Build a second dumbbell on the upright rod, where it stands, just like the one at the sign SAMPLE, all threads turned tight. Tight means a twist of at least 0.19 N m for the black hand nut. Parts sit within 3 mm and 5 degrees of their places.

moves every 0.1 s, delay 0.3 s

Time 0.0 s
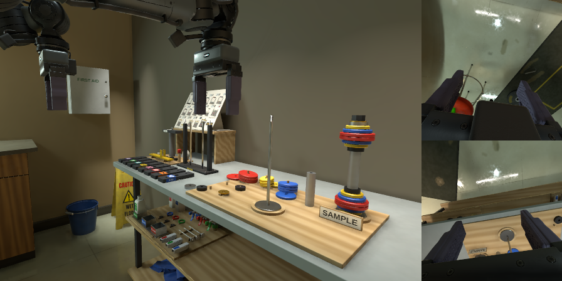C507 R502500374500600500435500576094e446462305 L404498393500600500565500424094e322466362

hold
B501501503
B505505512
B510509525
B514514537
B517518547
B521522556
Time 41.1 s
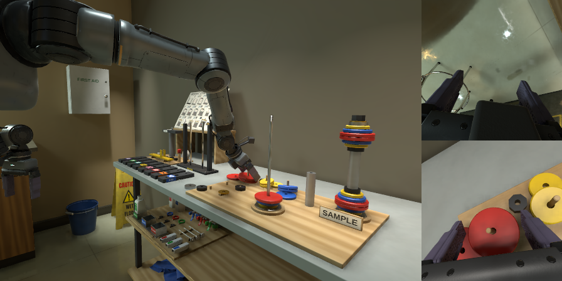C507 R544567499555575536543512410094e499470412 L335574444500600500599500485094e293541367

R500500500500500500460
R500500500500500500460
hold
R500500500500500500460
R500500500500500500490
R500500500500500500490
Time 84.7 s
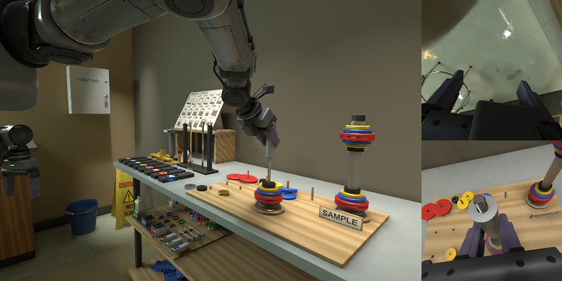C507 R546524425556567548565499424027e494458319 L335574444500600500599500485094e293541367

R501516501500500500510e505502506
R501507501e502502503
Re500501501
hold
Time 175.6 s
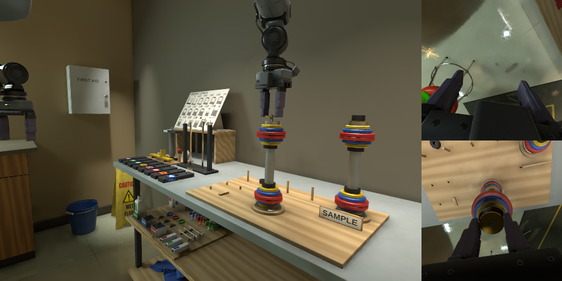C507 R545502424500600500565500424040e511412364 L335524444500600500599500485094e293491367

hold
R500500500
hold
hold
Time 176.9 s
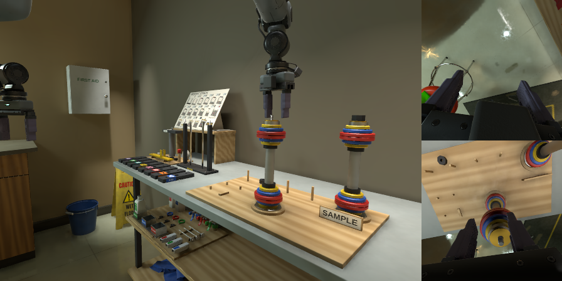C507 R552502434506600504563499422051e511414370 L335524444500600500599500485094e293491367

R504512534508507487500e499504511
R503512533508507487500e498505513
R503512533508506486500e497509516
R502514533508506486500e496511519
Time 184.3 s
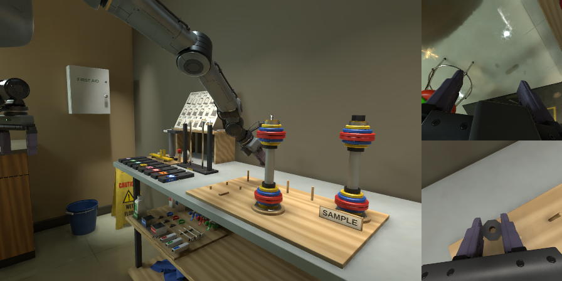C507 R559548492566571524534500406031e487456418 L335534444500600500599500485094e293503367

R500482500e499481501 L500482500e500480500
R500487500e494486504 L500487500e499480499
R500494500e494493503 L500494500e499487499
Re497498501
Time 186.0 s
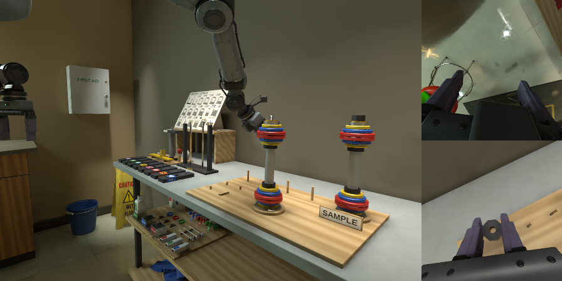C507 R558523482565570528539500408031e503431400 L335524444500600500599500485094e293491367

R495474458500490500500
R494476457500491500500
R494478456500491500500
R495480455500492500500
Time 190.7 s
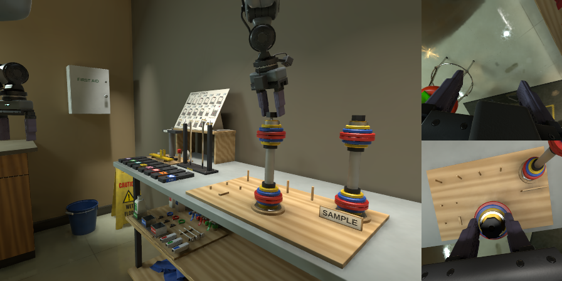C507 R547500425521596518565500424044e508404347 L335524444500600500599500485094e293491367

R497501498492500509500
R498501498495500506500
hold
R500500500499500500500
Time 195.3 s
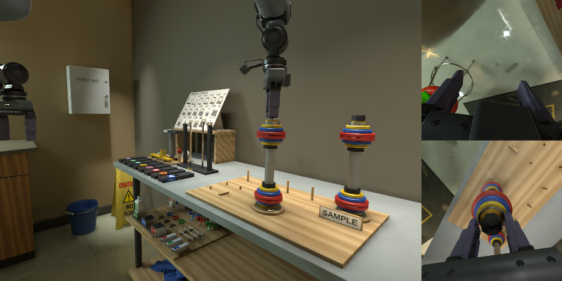C507 R545501424500600500508500600043e511411364 L335524444500600500599500485094e293491367

R500500500500449500500
R500500500500449500500
R500500500500449500500
R500500500500449500500
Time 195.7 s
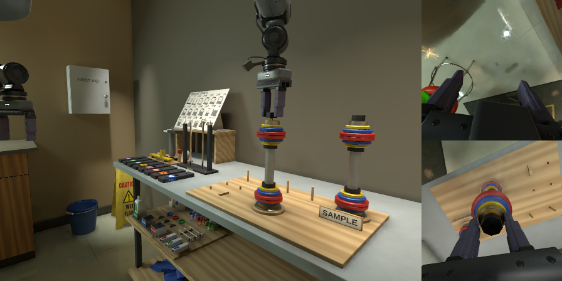C507 R545501424500600500442499581043e511411363 L335524444500600500599500485094e293491367

R500500500500449500500
R500500500500449500500
R500500500500449500500
R500500500500449500500
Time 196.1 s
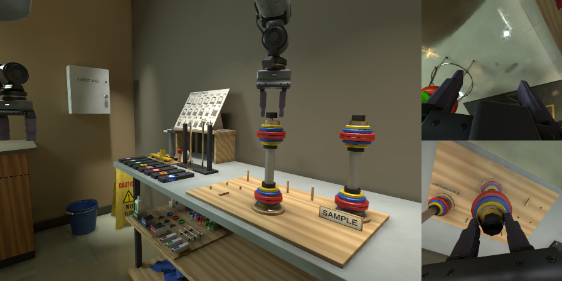C507 R545501424499600500401499517043e511411364 L335524444500600500599500485094e293491367

R500500500500449500500
R500500500501449500500
R500500500501449500500
R500500500500449499500
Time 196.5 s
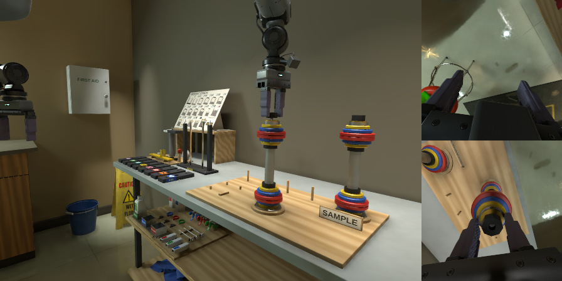C507 R545501424499600500419499442043e511411364 L335524444500600500599500485094e293491367

R500500500500449499500
R500500500500449500500
R500500500500449500500
R500500500500449500500
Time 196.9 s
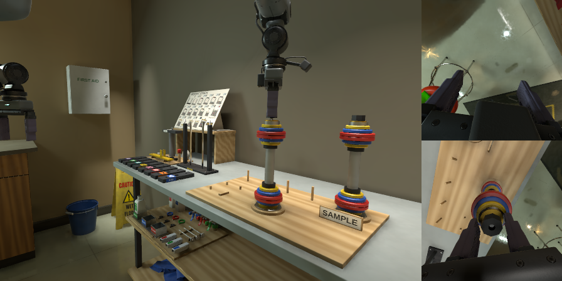C507 R545501424500600500483500401043e511411364 L335524444500600500599500485094e293491367

R500500500500449500500
R500500500500449500500
R500500500500449500500
R500500500500449500500
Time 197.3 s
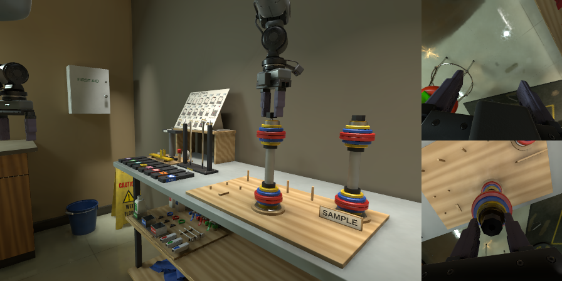C507 R545501424500600500566500425043e511411364 L335524444500600500599500485094e293491367

R500500500500449500500
R500500500500449501500
R500500500500449501500
R500500500500453500500
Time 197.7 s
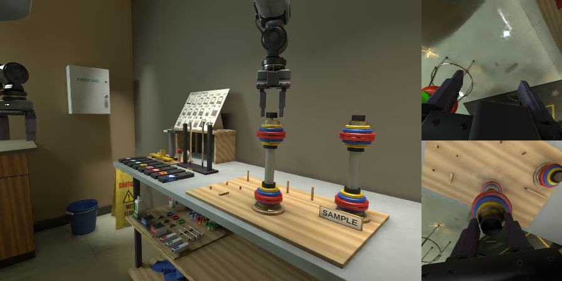C507 R545501424500600500599500484043e511411364 L335524444500600500599500485094e293491367

R500500500500471500500
R500500500500490500500
hold
R500500500500500500460
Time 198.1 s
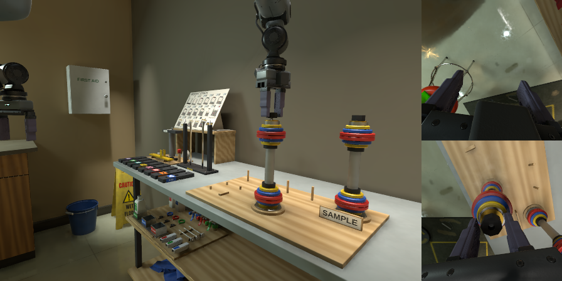C507 R545501424500600500583500556043e511411364 L335524444500600500599500485094e293491367

R500500500500500500460
R500500500500500500460
R500500500500501500463
hold
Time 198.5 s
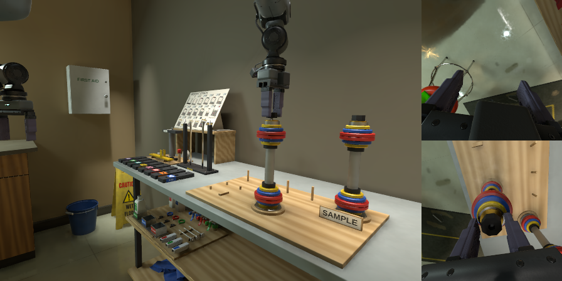C507 R545501424500600500577500564037e511411364 L335524444500600500599500485094e293491367

hold
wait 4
R501500500500521500500
R501500500500543500500
R500500500500551500500
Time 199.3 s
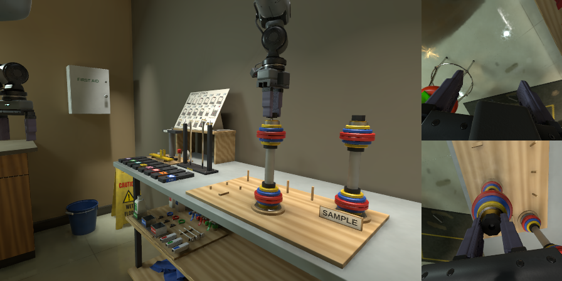C507 R545501424500600500578500563030e511411364 L335524444500600500599500485094e293491367

R500500500500551500500
R501500500500551500500
R501500500500551500500
R501500500500551500500
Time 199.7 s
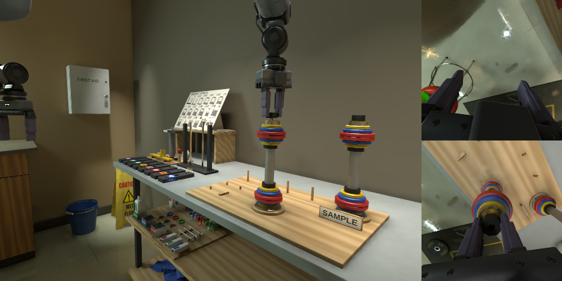C507 R545501424500600500599501516030e511411364 L335524444500600500599500485094e293491367

R501500500500551500500
R501500500500551500500
R501500501499551500500
R501500501499551500500
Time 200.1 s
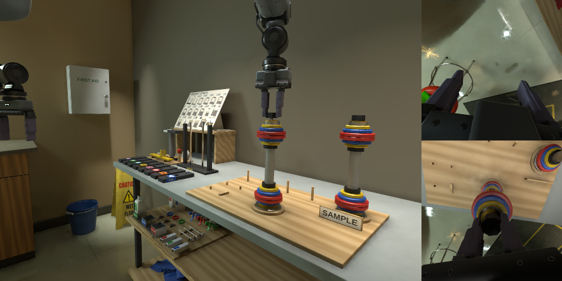C507 R545501424499600500581501442030e511411364 L335524444500600500599500485094e293491367

R501500500500551500500
R501500500500551499500
R501500500499551500500
R501500500499551500500
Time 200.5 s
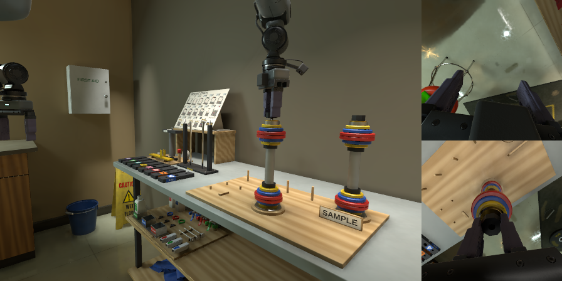C507 R545501424499600500507500400030e511411364 L335524444500600500599500485094e293491367

R501500500499551500500
R501500500499551500500
R500500500499551500500
R500500500499551500500
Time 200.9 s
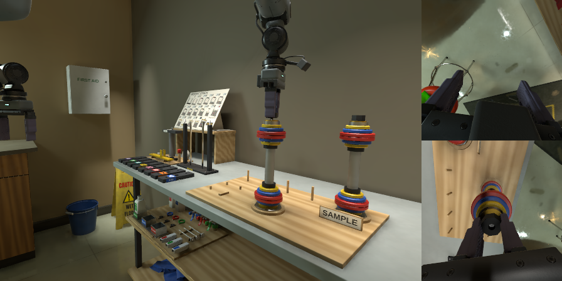C507 R545501424499600500442500419030e511411364 L335524444500600500599500485094e293491367

R501500500499551500500
R501500500499551500500
R500500500500551500500
R500500500500551500500
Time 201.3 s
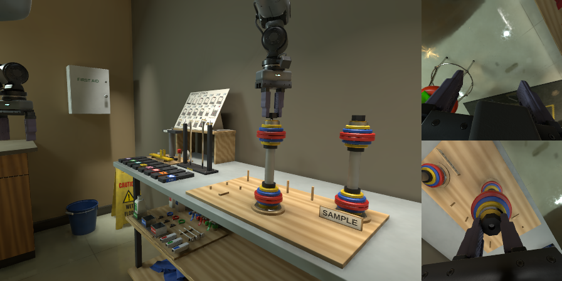C507 R545501424500600500401500483030e511411363 L335524444500600500599500485094e293491367

R500500500500551501500
R500500500500551501500
R500500500500551500500
R500500500500551500500
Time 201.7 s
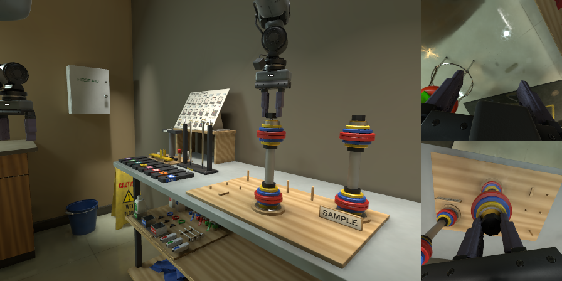C507 R545502424500600500418500558030e511411363 L335524444500600500599500485094e293491367

R500500500500548501512
R500500500500529501500
R500500500500510500500
hold
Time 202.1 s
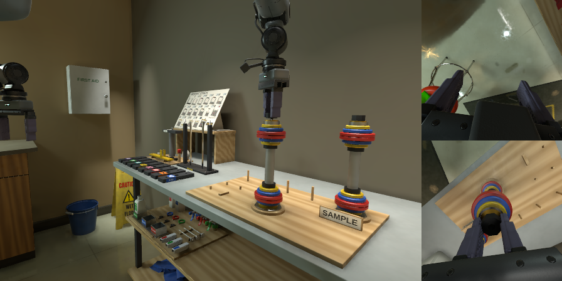C507 R545502424500600500483500599030e511411364 L335524444500600500599500485094e293491367

hold
hold
R500500500500496500500
R500500500500478500500
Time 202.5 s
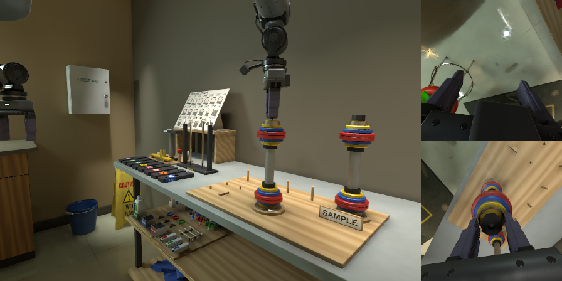C507 R545502424500600500510500600042e511411364 L335524444500600500599500485094e293491367

R500500500500459500500
R500500500500450500500
R500500500500449500500
R500500500500449500500
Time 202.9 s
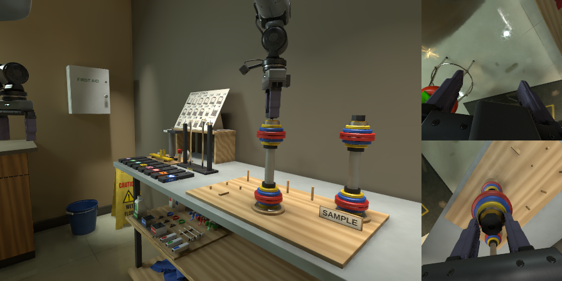C507 R545502424500600500495500600042e511411364 L335524444500600500599500485094e293491367

R500500500500449500500
R500500500500449500500
R500500500500449500500
R500500500500449500500
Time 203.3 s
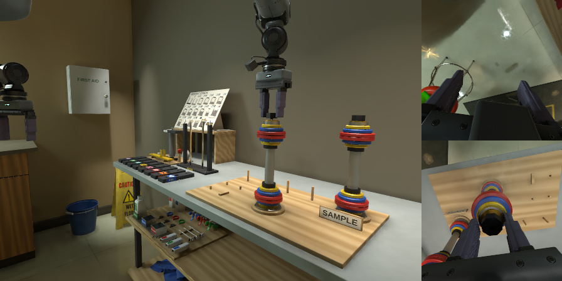C507 R545502424500600500427500568042e511411364 L335524444500600500599500485094e293491367

R500500500500449500500
R500500500500449500500
R500500500500449500500
R500500500500449500500
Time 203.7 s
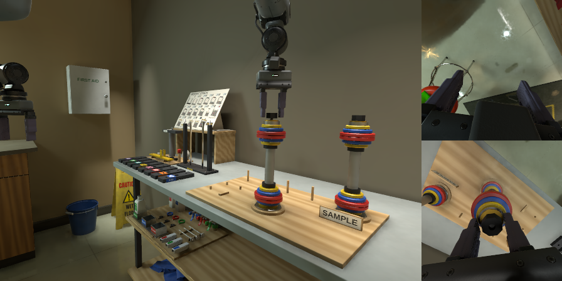C507 R545502424500600500400500496042e511411364 L335524444500600500599500485094e293491367

R500500500500449500500
R500500500500449500500
R500500500500449500500
R500500500500449500500
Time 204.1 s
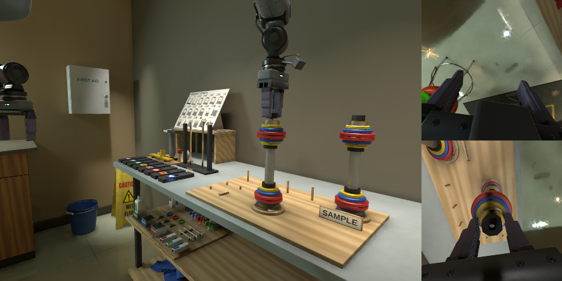C507 R545502424500600500432500426042e511411364 L335524444500600500599500485094e293491367

R500500500500449500500
R500500500500449500500
R500500500500449500500
R500500500500449500500
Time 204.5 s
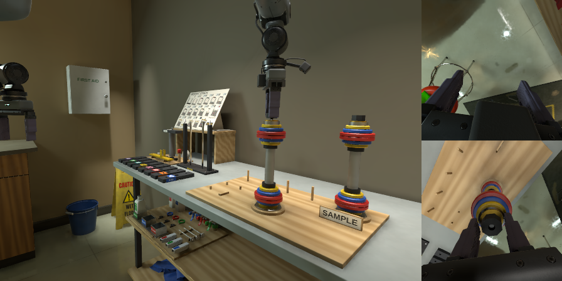C507 R545502424500600500504500400042e511411364 L335524444500600500599500485094e293491367

R500500500500449500500
R500500500501449500500
R500500500501449500500
R500500500500449500500
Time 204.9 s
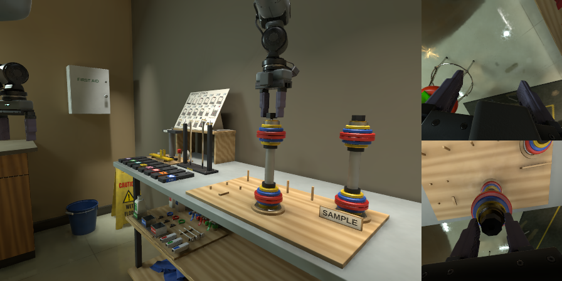C507 R545502424500600500574500432042e511411364 L335524444500600500599500485094e293491367

R501499501500450500500
R501500500500449500500
R500500500500452500500
R499500500500471500500
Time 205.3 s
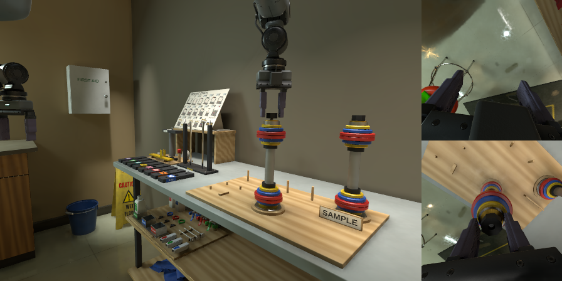C507 R545502424500600500600500504042e511411363 L335524444500600500599500485094e293491367

hold
R500500500500499500500
R500500500500500500460
R500500500500500500460
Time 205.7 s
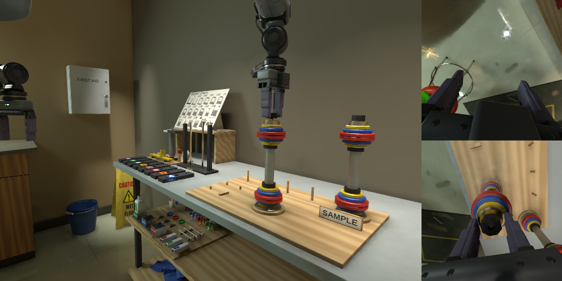C507 R545502424500600500578500563042e511411364 L335524444500600500599500485094e293491367

R500500500500500500460
hold
R500500500500500500468
hold
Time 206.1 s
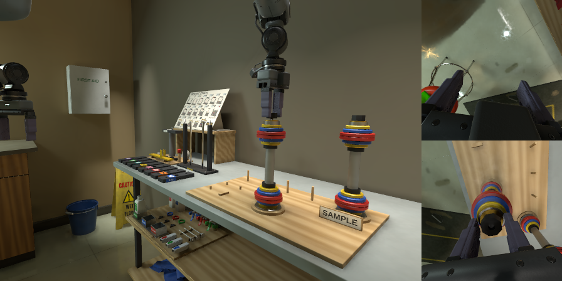C507 R545502424500600500577500564039e511411364 L335524444500600500599500485094e293491367

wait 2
R501500500500522500500
R501500500500544500500
R500500500500550500500
R500500500500550500500
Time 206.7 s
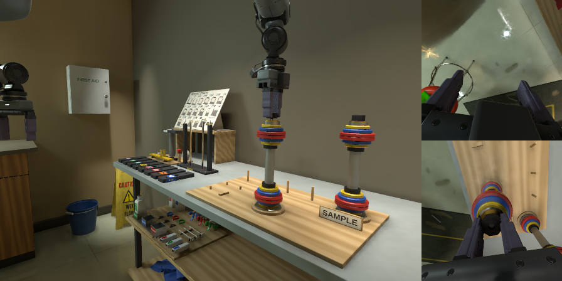C507 R545502424500600500580500560030e511411364 L335524444500600500599500485094e293491367

R501500500500551500500
R501500500500552500500
R500500500500551500500
R500500500500551500500
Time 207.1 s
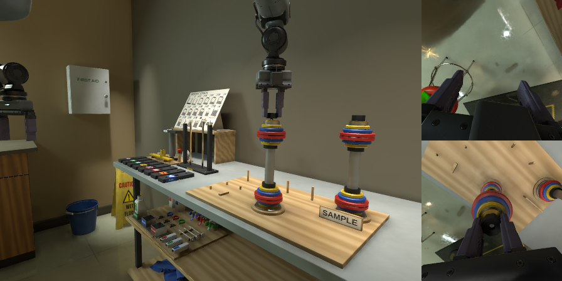C507 R545502424500600500599500488030e511411364 L335524444500600500599500485094e293491367

R500500500500551500500
R500500500500551500500
R501500500500551500500
R501500500500551500500
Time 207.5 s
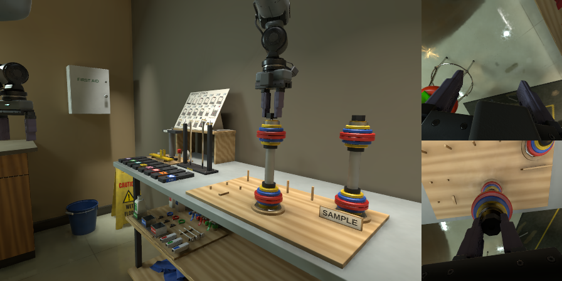C507 R545502424500600500554500416030e511411364 L335524444500600500599500485094e293491367

R500500500500551500500
R500500500500551500500
R500500500500551500500
R500500500500551500500
